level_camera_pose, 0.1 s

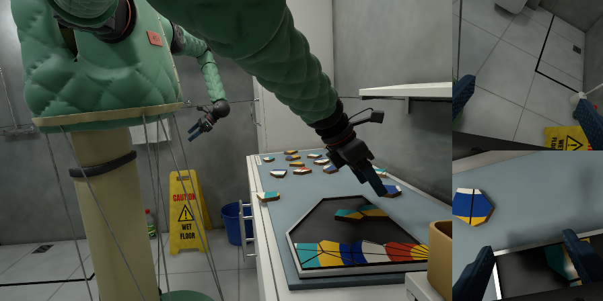R 307 232 584, 50 86 -3, -5 0 -100, 75. L -205 183 1371, -84 55 1, -12 -20 97, 110. Camera 305, -2 20 98, 99 11 0
R577558396550586497495500400075 L449546593416555501488480597110

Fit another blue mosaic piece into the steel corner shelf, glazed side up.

R584558401550586486475499403075
